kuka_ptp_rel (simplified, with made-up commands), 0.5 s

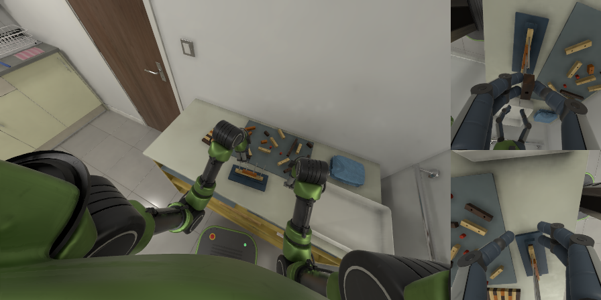R joints -4 -7 140 -12 -95 -166, 418 -219 155, 0 0 -100, -97 26 0, 34, tips 0 -26 146, 12 25 147, -12 25 147. L joints -26 10 131 -1 -98 -152, 457 -4 216, -3 -31 -95, 100 -7 -1, 12, tips 0 17 145, 12 -11 147, -12 -13 146. Torso joints 678. Base. Camera 101 14 801, 53 11 -84, 21 -98 0

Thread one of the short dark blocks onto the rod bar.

R: GRIP(34.5)
L: PTP_REL {A1 1.93, A2 -0.39, A3 0.06, A4 2.15, A5 -0.40, A6 -1.30}
L: GRIP(0.0)
